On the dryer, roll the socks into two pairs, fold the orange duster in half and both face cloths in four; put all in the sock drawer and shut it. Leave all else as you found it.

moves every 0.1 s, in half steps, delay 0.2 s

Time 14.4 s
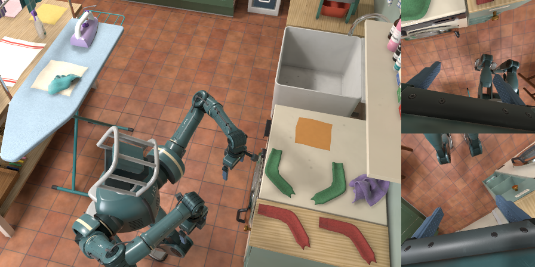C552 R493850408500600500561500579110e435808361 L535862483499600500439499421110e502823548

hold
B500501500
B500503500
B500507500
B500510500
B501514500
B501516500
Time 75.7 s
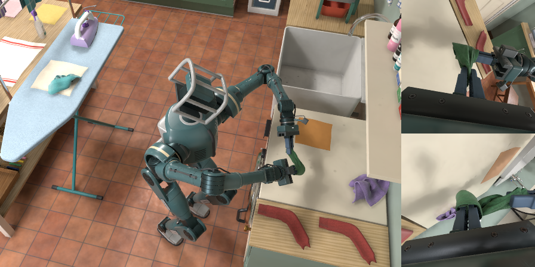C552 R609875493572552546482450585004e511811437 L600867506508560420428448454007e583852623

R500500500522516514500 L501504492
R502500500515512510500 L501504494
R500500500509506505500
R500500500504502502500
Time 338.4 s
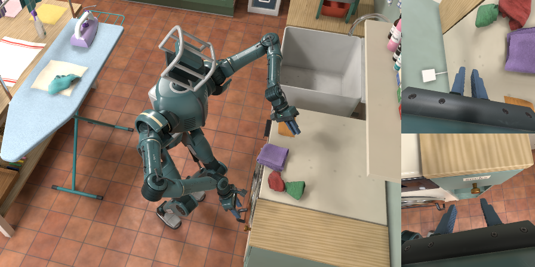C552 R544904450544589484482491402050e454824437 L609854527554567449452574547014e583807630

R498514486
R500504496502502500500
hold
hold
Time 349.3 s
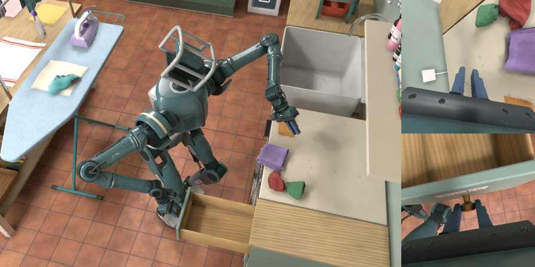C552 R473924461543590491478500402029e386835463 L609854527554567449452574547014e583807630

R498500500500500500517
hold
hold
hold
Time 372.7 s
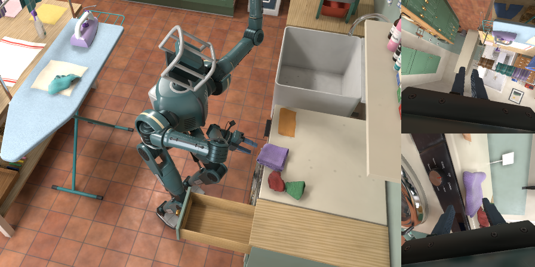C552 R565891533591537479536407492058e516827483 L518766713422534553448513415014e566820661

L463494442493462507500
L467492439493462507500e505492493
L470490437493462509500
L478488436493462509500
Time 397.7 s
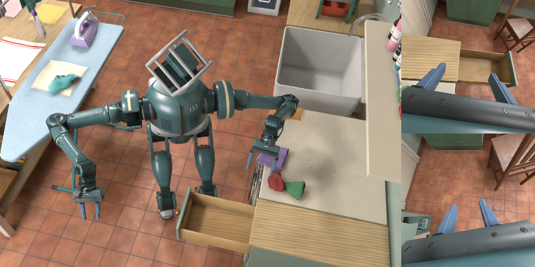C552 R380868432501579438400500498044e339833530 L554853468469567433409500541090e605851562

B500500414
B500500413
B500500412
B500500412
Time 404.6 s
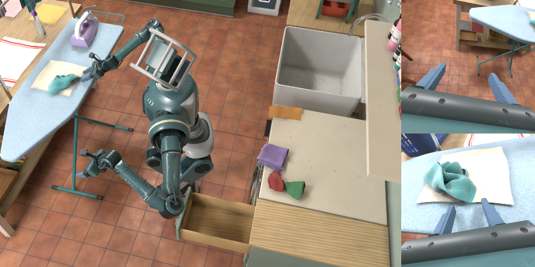C552 R330887654415552504505500600054e433837697 L375853480432567529539500592090e470851432

hold
hold
hold
R500500502
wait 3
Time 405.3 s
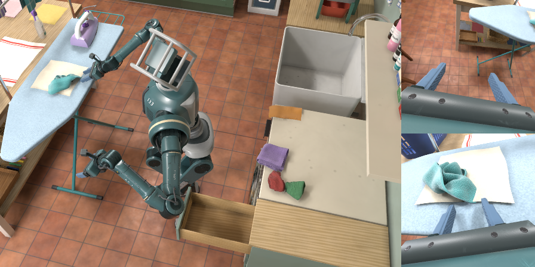C552 R330887654415552505505500600054e433837697 L375853480432567529539500592090e470851432

R500502500
R500504500
R500506500
R500506500
R500506500
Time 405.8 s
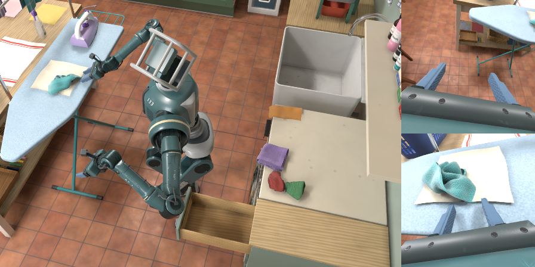C552 R330888654415552505505500600054e433837697 L375853480432567529539500592090e470851432

R500504500
R500504500e500506498
Re500506498
R500504500e498504498
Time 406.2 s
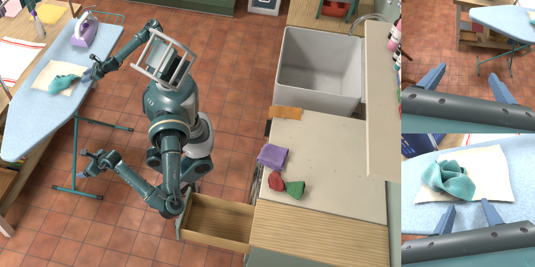C552 R330889654415552505505500600054e433837697 L375853480432567529539500592090e470851432

R498504498e506522499 Le502500500
R500500500e498498500
Re502498502
hold
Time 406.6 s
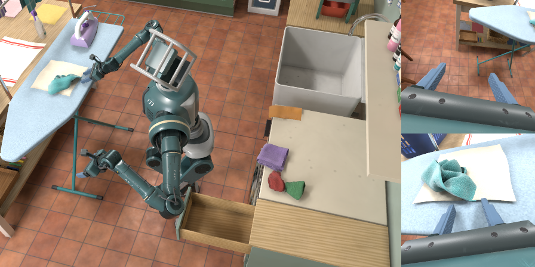C552 R330889653415552504505500600054e433838697 L375852480432567529539500592090e470851432

hold
hold
hold
Re502504500
R498500500
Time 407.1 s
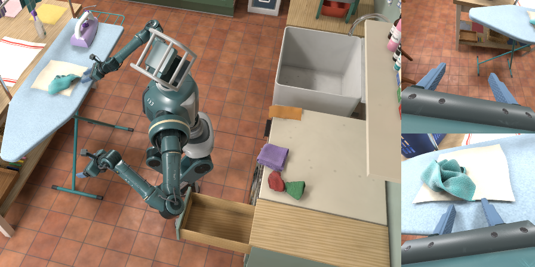C552 R330889654415552505505500600054e433838697 L375853480432567529539500592090e470851432

R496498500e498504498
R492498501e496502498
R490500501e496512498 Le500500502
R488500501e498512496
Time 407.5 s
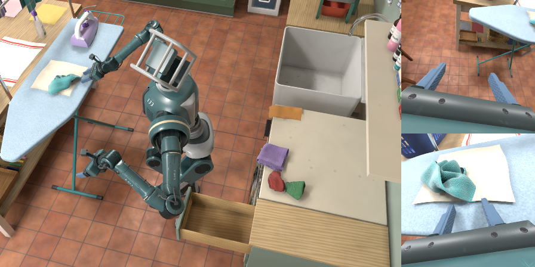C552 R330889654415552505506500600054e433839697 L375853480432567529539500592090e470851432

R488502501e493512495
R488498499
R488500501
R488498501
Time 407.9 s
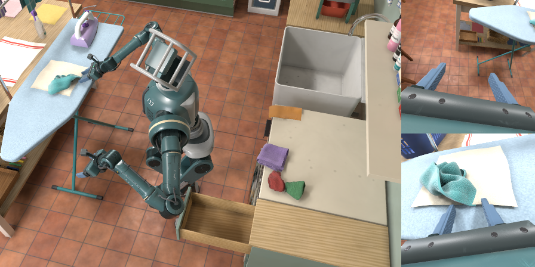C552 R327889654415552505506500600054e432841696 L375853480432567529539500592090e470851432

R488498499
R488500499
R488500501
R488500501
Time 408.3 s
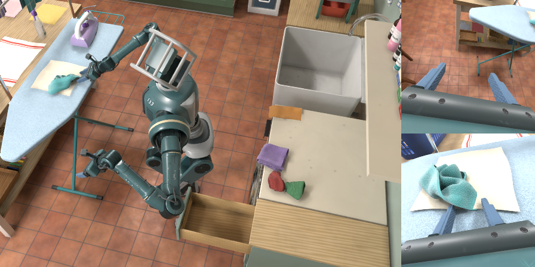C552 R325889654415552504506501600054e430842696 L375853480432567529539500592090e470851432

R488500501
R490502499
R492502501
R494500501
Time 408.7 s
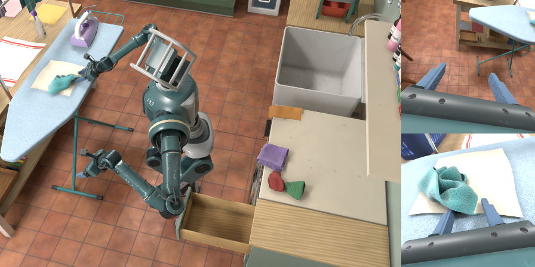C552 R322889654415552504505501600054e428843695 L375853480432567529539500592090e470851432

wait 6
R500502500
hold
hold
R500500500500500500460
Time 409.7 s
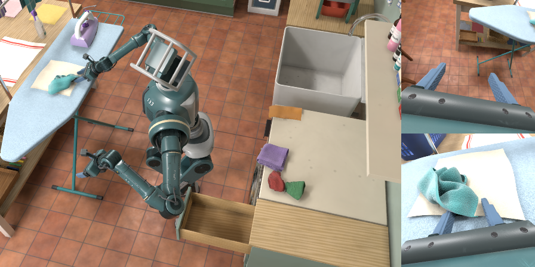C552 R321889654415552504506501600054e428844695 L375853480432567529539500592090e470851432

R500500500500500500460
R500500500500500500460
R500500500500500500490
R500500500500500500490
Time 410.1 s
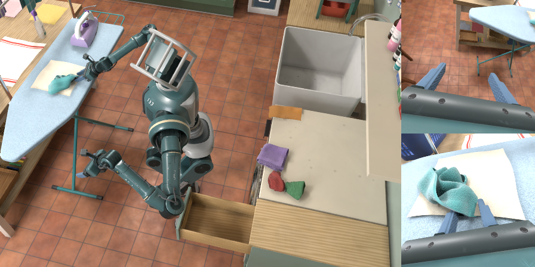C552 R321889654415552504506501600031e428844695 L375853480432567529539500592090e470851432

R500500500500500500490
R500500500500500500490
R500500500500500500493
R500500500500500500494
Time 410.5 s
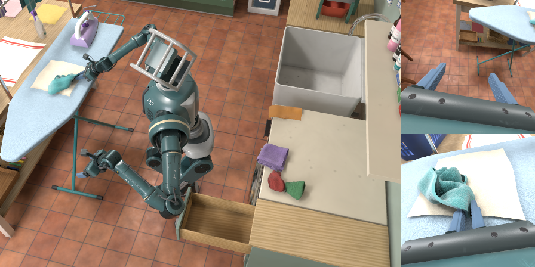C552 R321889654415552504505501600012e428844695 L375853480432567529539500592090e470851432

hold
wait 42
R498494498
R498488498
R496478498
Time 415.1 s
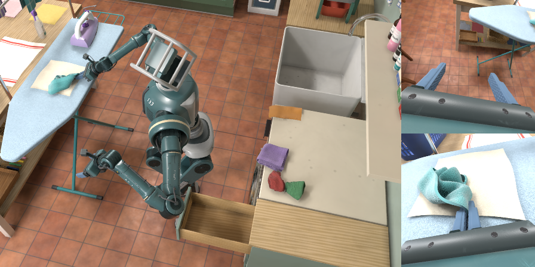C552 R321889654415552504506501600004e428844695 L375853480432567529539500592090e470851432

R494468499502500500500
R490458497506496499500
R485454496510490499500
R481450496516484500500
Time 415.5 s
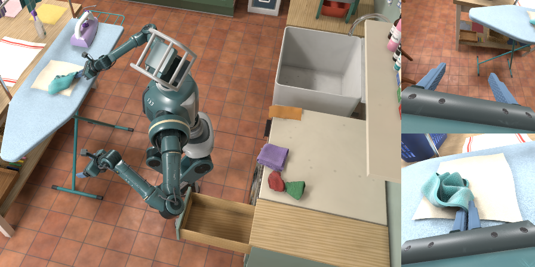C552 R320884654415552505505500600004e427843695 L375853480432567529539500592090e470851432

R479444494520480500500
R477438493522480499500
R477438493524478499500
R481436490524478499500
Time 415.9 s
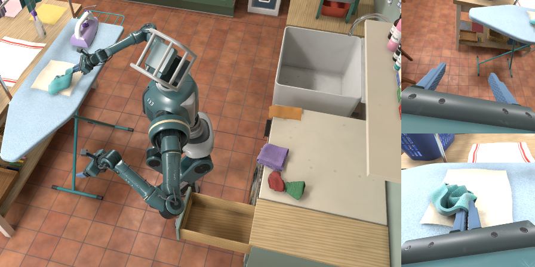C552 R316872652415552500493487599004e425842694 L375853480432567529539500592090e470851432

R483434490522478499500
R488436487522478497500
R495434489524478497500
R498434486524478499500
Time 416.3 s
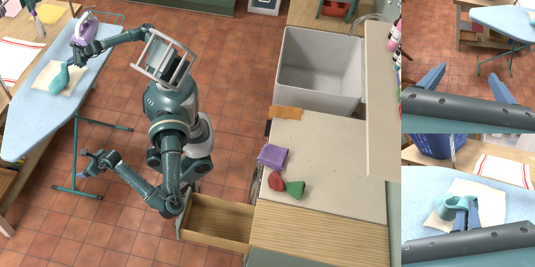C552 R312859650416553495477472593004e421840693 L375853480432567529539500592090e470851432

R499432488522478499500
R501432488522478499500
R500430486524478499500e475482489
R500432484524478499500e470476487
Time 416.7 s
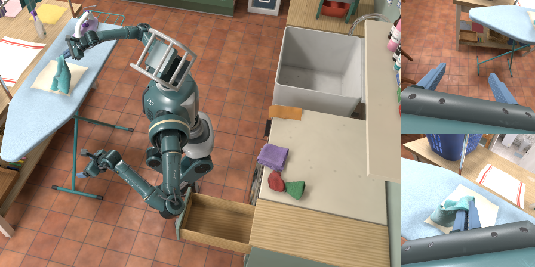C552 R312844647417556491462457582004e417838691 L375853480432567529539500592090e470851432

R502434482522478497500
R502436482522480497500
R501440478522480499500
R502442468522478499500
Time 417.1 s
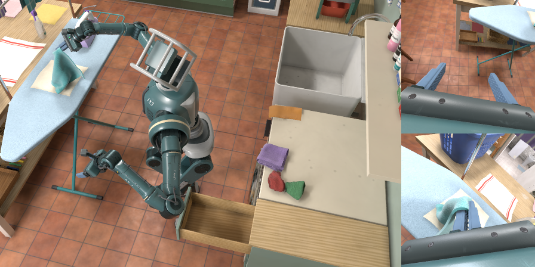C552 R313830644420558487449445566004e411834688 L375853480432567529539500592090e470851432

R503442457522478499500
R504442445522480499500
R504442435522480497500
R505446427522480497500
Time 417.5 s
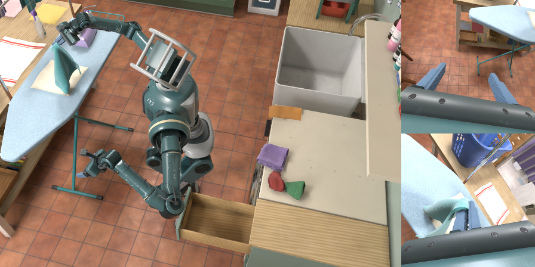C552 R314817636423561484439436547004e402828681 L375853480432567529539500592090e470851432

R507450421520480500500
R509460420520480500500
R509468422520480500500
R509478424518482500500
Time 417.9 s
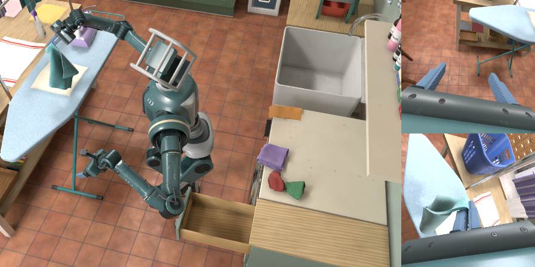C552 R315806620426565482433431527004e392820670 L375853480432567529539500592090e470851432

R510484428514486498500
R512488430512488499500
R512490430510490499500
R512490430510490501500
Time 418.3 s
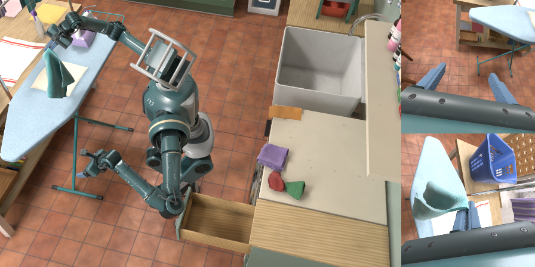C552 R318801604429568482430429509004e387814660 L375853480432567529539500592090e470851432

R514490430510490501500
R516494430510490499500
R516494428510490499500
R516494428510488499500
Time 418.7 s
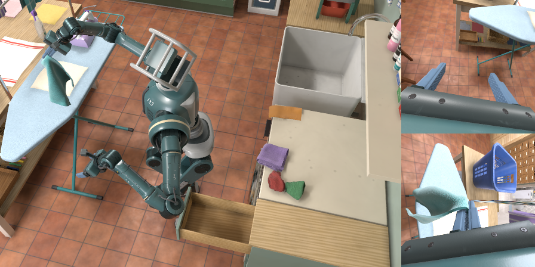C552 R321800589430569482430429499004e383810650 L375853480432567529539500592090e470851432

R516496430510490499500
R518496431510490499500
R517498436508490501500
R512498450506492501500
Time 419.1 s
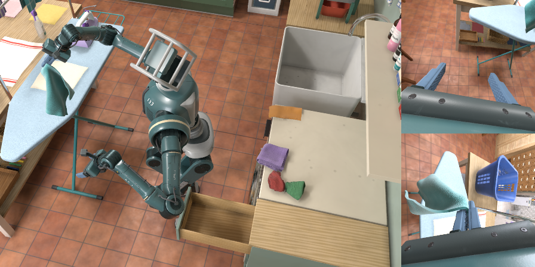C552 R324799574432571482430430488004e381805639 L375853480432567529539500592090e470851432

R508500467504496500500
R506500483
hold
hold
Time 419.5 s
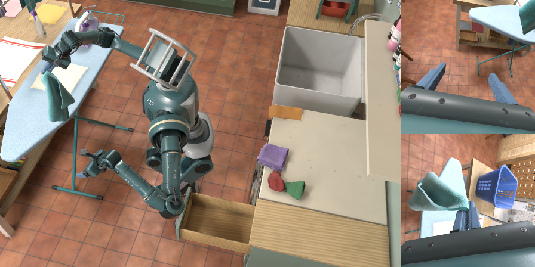C552 R327799564433572482430431481004e381803633 L375853480432567529539500592090e470851432

hold
hold
hold
hold
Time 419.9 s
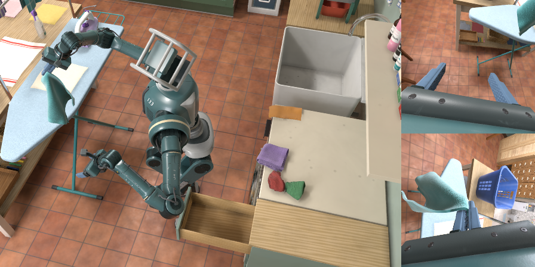C552 R327799564433572482430431481004e381803633 L375853480432567529539500592090e470851432

hold
hold
hold
hold
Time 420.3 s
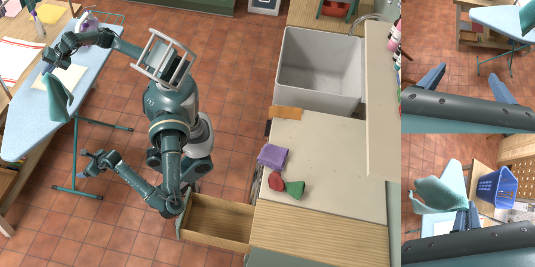C552 R327799564433572482430431482004e381803633 L375853480432567529539500592090e470851432

hold
hold
hold
hold
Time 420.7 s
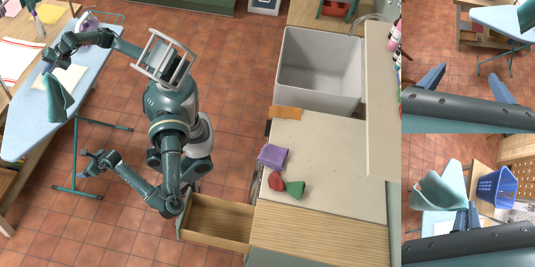C552 R327799564433572482430431482004e381803633 L375853480432567529539500592090e470851432

hold
hold
hold
hold
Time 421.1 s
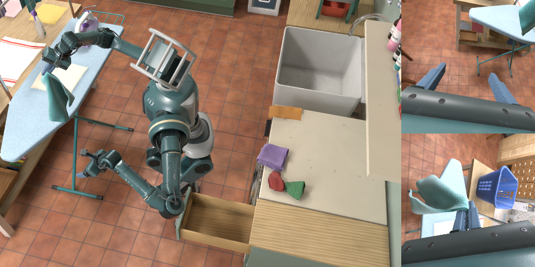C552 R327799564433572482430431482004e381803633 L375853480432567529539500592090e470851432

hold
hold
B500500502
B500500506
